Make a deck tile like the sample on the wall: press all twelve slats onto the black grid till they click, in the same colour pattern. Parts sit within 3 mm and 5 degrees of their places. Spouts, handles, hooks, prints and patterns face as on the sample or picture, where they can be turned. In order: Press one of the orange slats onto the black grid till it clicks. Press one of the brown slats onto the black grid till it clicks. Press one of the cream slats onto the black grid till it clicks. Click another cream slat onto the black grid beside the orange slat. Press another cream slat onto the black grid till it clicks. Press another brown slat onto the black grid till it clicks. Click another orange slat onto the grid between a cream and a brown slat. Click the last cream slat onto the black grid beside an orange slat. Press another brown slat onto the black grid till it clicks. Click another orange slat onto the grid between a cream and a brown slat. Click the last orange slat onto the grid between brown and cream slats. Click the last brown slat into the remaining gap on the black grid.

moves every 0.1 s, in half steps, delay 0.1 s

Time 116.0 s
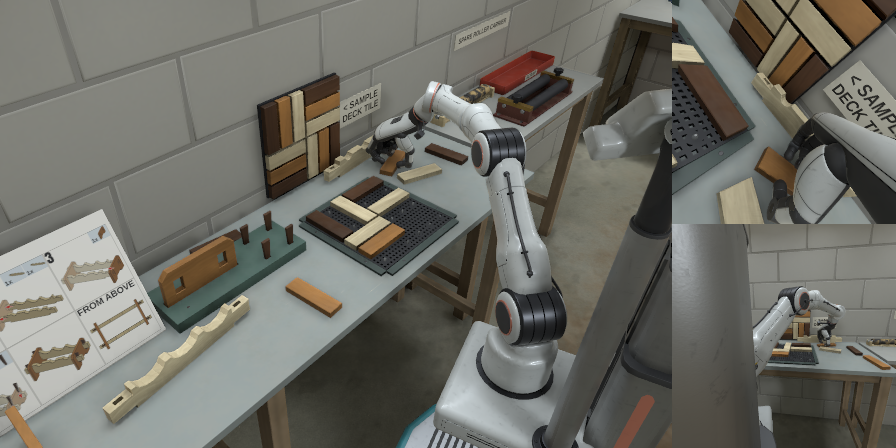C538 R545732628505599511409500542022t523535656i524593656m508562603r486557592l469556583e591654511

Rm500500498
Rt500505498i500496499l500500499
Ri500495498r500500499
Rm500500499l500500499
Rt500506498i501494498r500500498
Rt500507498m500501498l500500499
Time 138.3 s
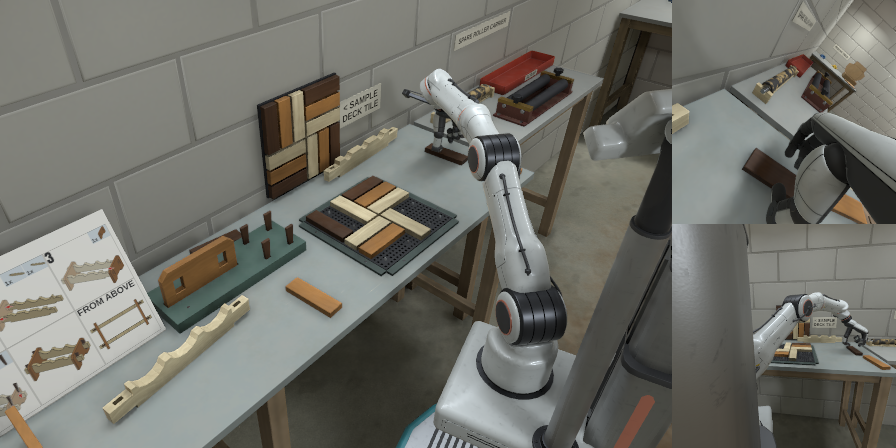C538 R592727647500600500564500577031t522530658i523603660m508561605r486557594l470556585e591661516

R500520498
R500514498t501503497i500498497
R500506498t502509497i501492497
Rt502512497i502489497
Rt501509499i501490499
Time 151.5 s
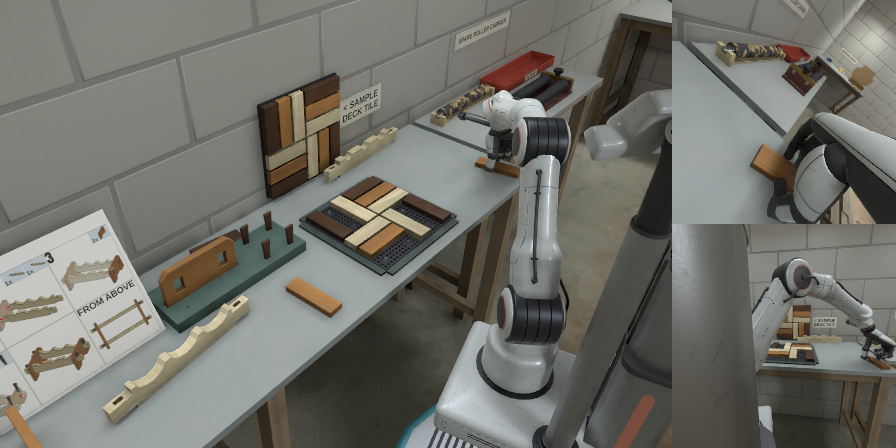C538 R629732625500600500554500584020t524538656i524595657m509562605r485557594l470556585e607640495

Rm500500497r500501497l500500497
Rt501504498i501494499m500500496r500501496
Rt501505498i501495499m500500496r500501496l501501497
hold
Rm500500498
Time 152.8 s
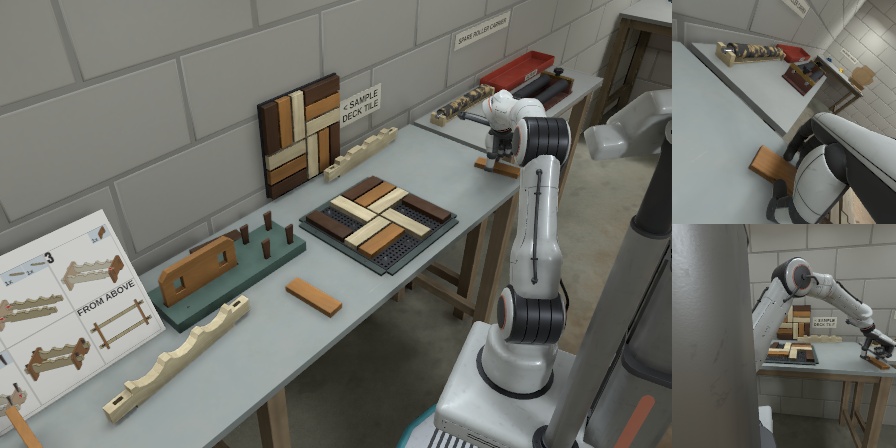C538 R628731625500600500554500584021t524535655i524592657m509562597r486559587l470557579e606639495

R447452450500504500500t501510497i502490496m500501498r500501498l500500498
R431464437500506502500
R423474429500506502500t501512497i502489496m500501497r500501497l501501498
R419486426498506500500
R417494426498506502500t501513496i502488495m500500498r499501498l500501498
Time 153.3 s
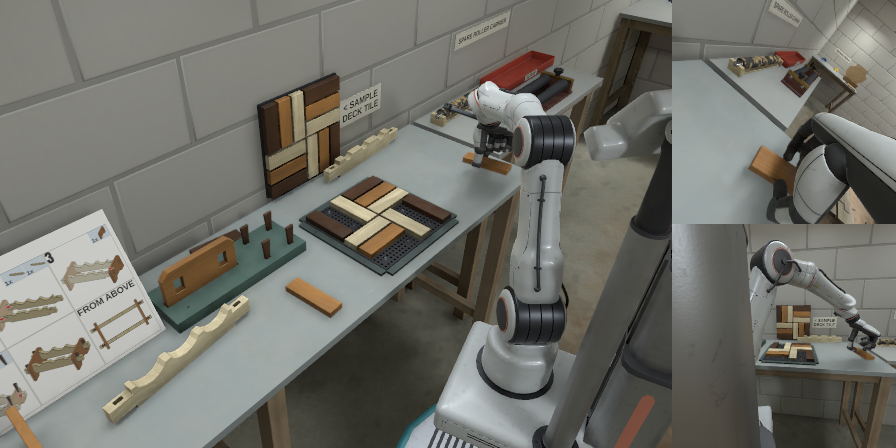C538 R611719609499600502558499581022t524535656i525592657m509563593r486560583l470558575e600630476

R416496423500506502500
R418498424498506502500t501514495i502486494m500500498r500501498
R416498423498506502500
R416500423498506502500
R416500423497506504500m500501498r499501498l500501499
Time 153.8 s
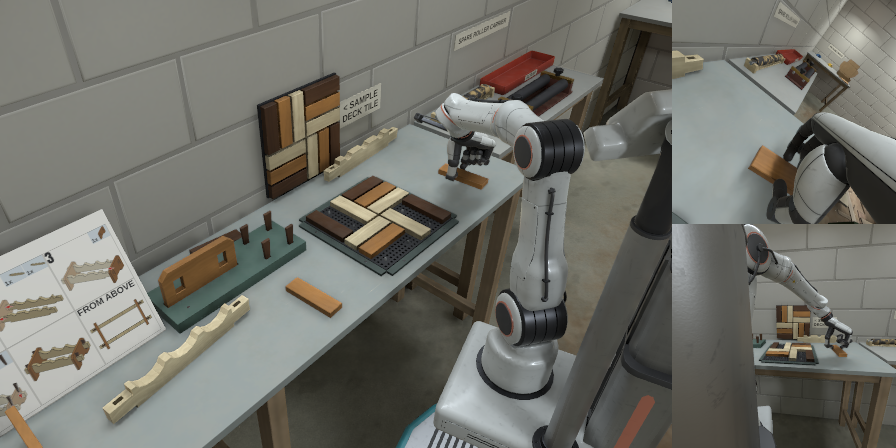C538 R588719589499600503563499578021t524535656i524592657m509563591r486561581l469559574e597626461

R417500426497506504500
R418500424498506502500
R419504426498506502500
R424508431497504504500
R433512439497504504500
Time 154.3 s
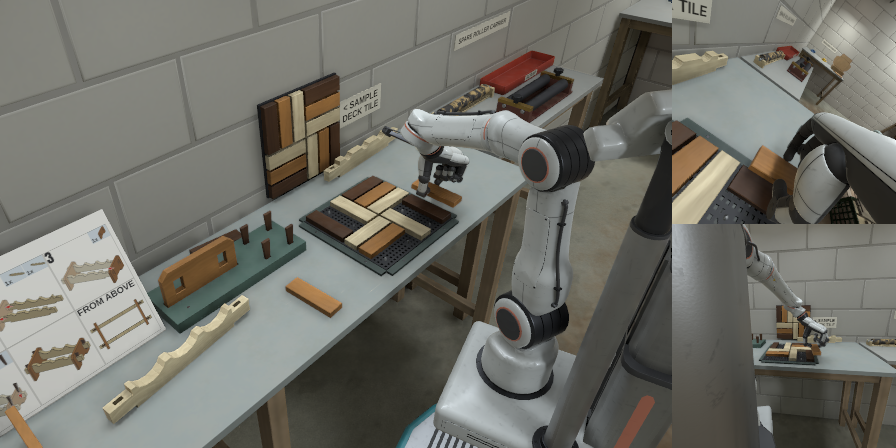C538 R566719568498600504568499574022t524535656i524592657m509564589r485561579l468560572e598624452

R449512453498504502500
R462514466498502502500
R481510482
hold
hold
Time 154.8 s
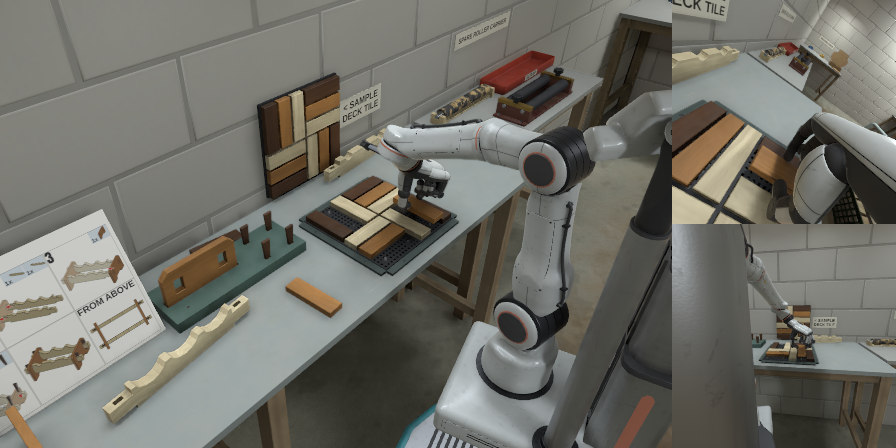C538 R555722559497600504569499572022t524535656i524592657m509564589r485561579l468560572e597624452

hold
hold
R500498500
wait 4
R502500500
hold
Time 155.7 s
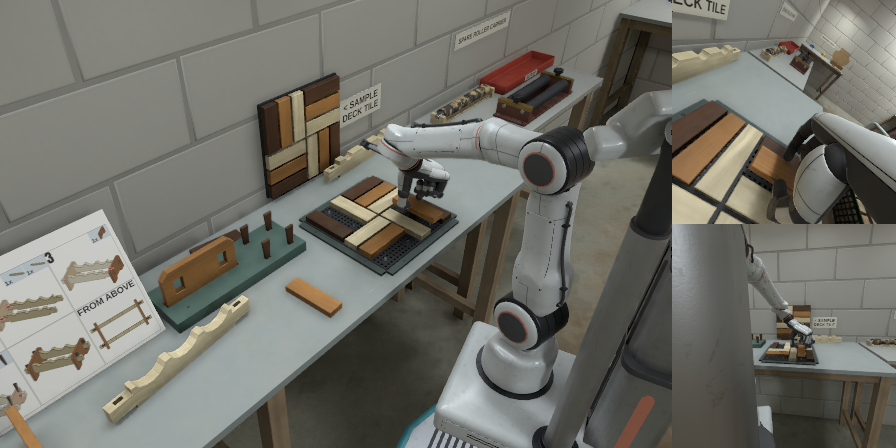C538 R555722559496600503569500572022t524535656i524592657m509564589r485561579l468560572e597624452

hold
hold
R500508500
R500518500502500500500
R500522498
R500520498502502500500
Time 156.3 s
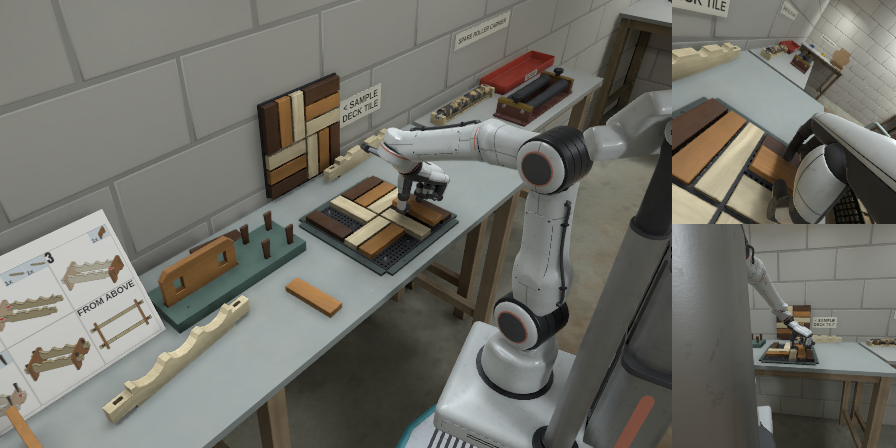C538 R555725559496600504569500572022t524535656i524592657m509564589r485561579l468560572e596624453

R500518498502502500500
R502516500
R502508500
Rt500513496i503486493
R500502498
hold
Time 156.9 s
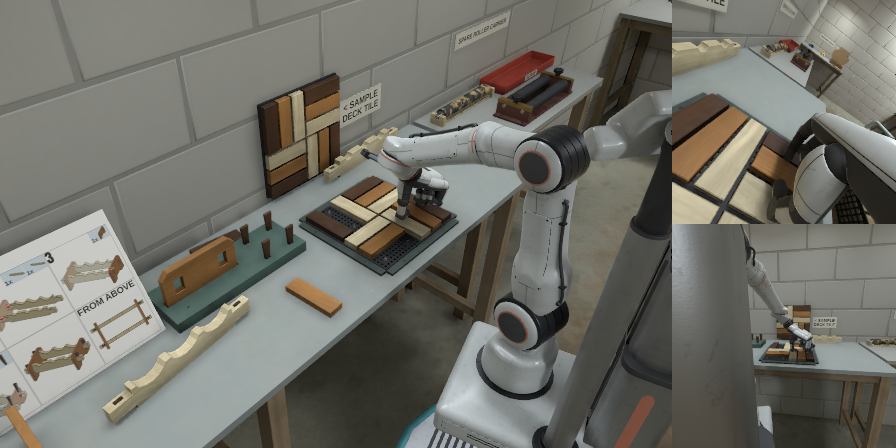C538 R555729559496600505570500572022t524535656i525592657m509564589r485561579l468560572e596625454

Rt500510497i502489495
R500500500t500503499i500496498
Rt500499500i500501500
R500498500t500498500
Rt500498500i500503500
Rt500497500
Ri499506500m500498507r500500504l500500503
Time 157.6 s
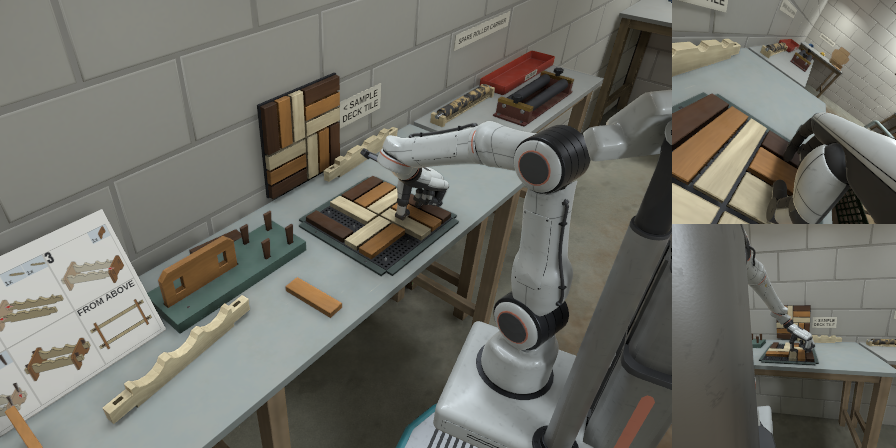C538 R555729559496600504570500572025t523533655i525594657m509564589r485561579l468560572e595625454

R500494498t500501500m500499508r501497508l501497507
R500488498t501507499i500496500m499498515r501496514l502496512
R503490496t501509499i500495499
R505496495498498498500i501494500
R508500493496498497500i500495500
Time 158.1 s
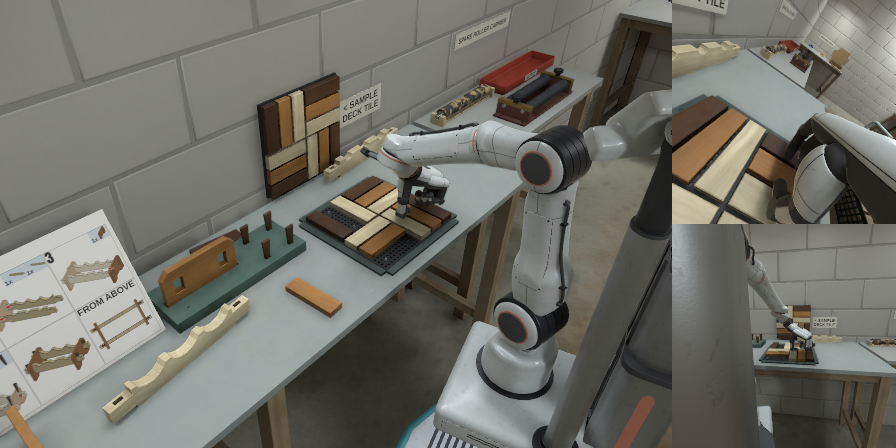C538 R555727559496600504570499572019t524538655i524594657m509561603r486557593l470556584e596624453

R506500493496500497500
R506500493496500497500t500501500i500497500
R506500493t500502500
R506498493498500498500t500503500
R506500493496498497500t500500499i500497499r500500499l500500499
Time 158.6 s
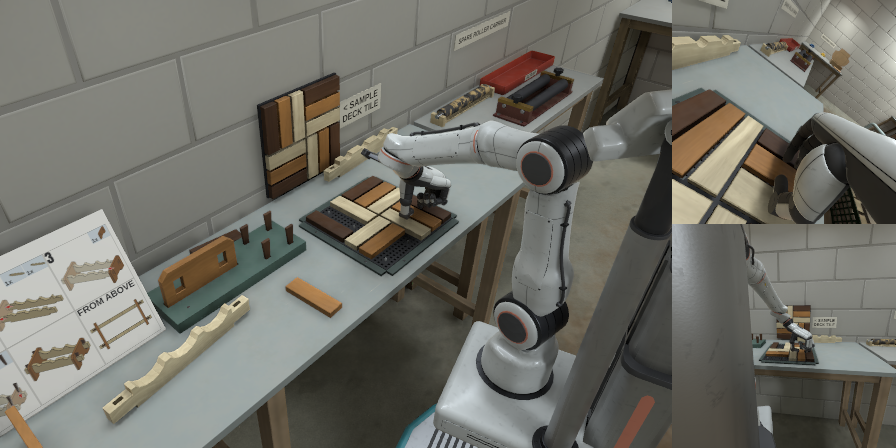C538 R557728557499600502569500572013t524542654i525590657m508561605r486557594l470556585e596624452

R503508495t500503498i501494497m500501497r500500497l500500497
R503516496t500499500i500498499m500501501r499500500l501500500
R502520498t500504500i500497499m500500499r500500499l501500499
R500520498t500500501i499503502m500500503r500500502l500500502
R500526498i499501502m500500501
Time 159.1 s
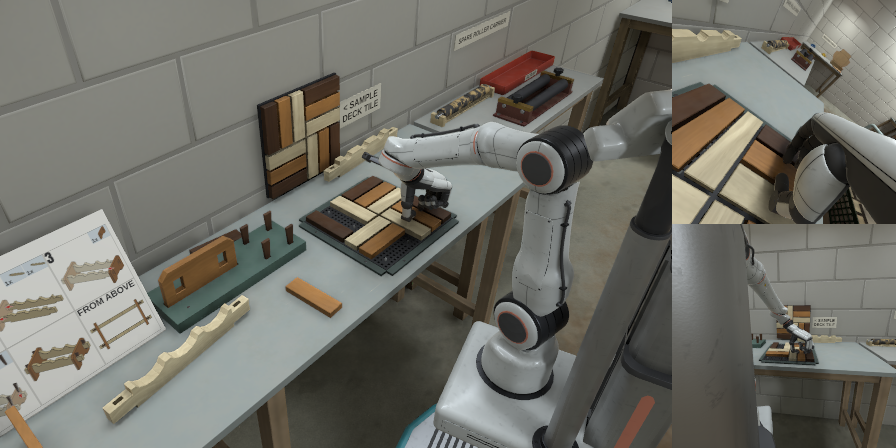C538 R558729556500600501568500573009t524544653i525586654m509562604r486557593l470556584e596624453

R500532500t500502500i500499501m500500498r500500498l500500498
R500532500t501505500i501497501m500500495r500500496l501501496
Rt501506500i500496501r500500496
Rt501507500i500495500m500500495r500500496l501501496
Rm500500496r500500496
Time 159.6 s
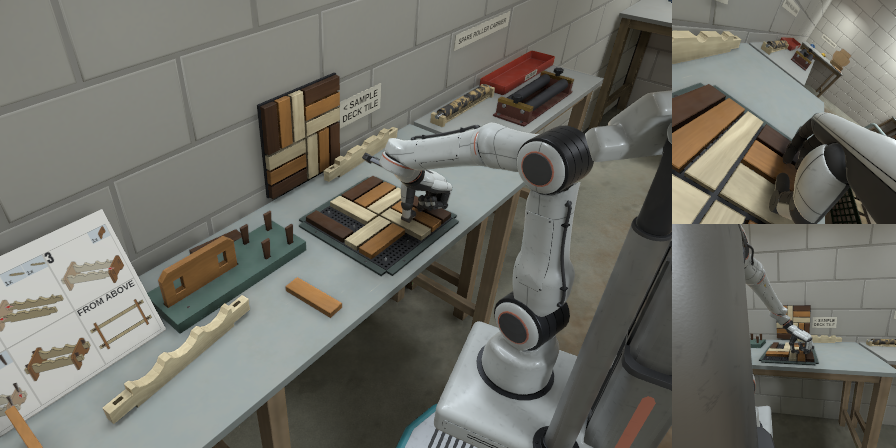C538 R558730556499600502568500573008t524544652i526585653m509561600r486557590l470556581e596624453

R502528498t502506500i500498501
R502514498t501501502i499503503m500500501r499500500l501500500
R502498498t500492505i497512506m500500503r500500503l500500502
R502478498t499485506i497519507m500501506r500500506
R502462498t498484505i497519506m500502505r500500506l500499502
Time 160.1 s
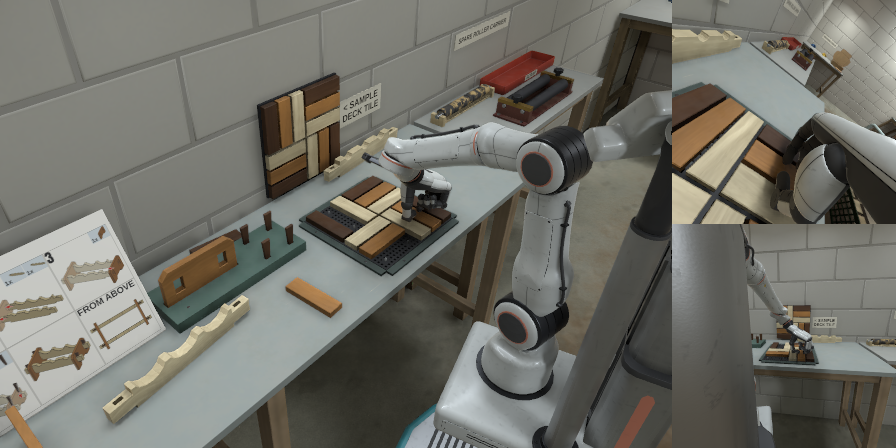C538 R558729556500600500568500573012t523542655i525589656m509561599r486557589l470557580e597625452

R502460500t499491502i498512502m500500506r500500503l500500502
R500468500i500503500r500500502l500500502
R500484500l500500503
hold
Ri500499500
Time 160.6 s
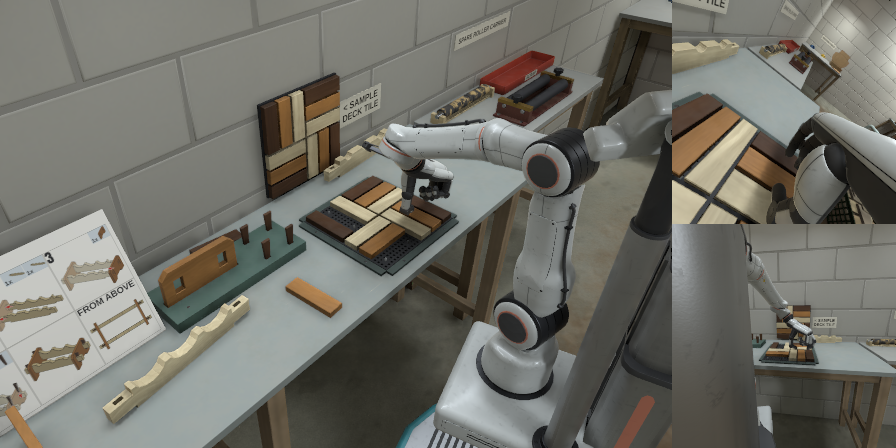C538 R558721556500600500568500573032t522530658i523604660m509562606r486557594l469556583e598624450

Rl501499501
B500501500
B502506500
B504516500
R498498498 B507527500
